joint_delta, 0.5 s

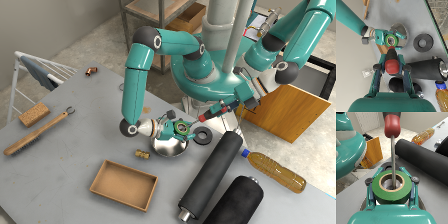R joints 36 34 92 36 88 40, 438 -283 82, 0 92 -38, 100 1 2, 51. L joints -35 34 96 43 37 9, 440 -200 198, 3 -79 -62, -9 61 -78, 28. Torso joints 438. Camera 846 -436 814, -57 9 -82, 16 99 0

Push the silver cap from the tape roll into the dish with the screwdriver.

R499499501500500500489 L491522493513483492472
